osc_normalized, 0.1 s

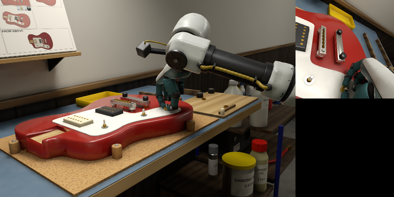R 505 -317 50, 0 0 -100, 57 -82 0, 2, tips 15 34 107, 20 57 108, 6 45 70, -10 42 62, -22 41 56. Base. Camera 343 369 258, 29 -93 -24, -96 -29 -4

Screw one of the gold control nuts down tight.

[0.000, 0.000, 0.000, 0.000, 0.000, 0.000, 1.00, 0.000, 0.000, 0.000, 0.000, 0.000, 0.000, 0.000, 0.000, 0.000, 0.000, 0.000, 0.000, 0.000, 0.000, 0.000, 0.000, 0.000, 0.000]
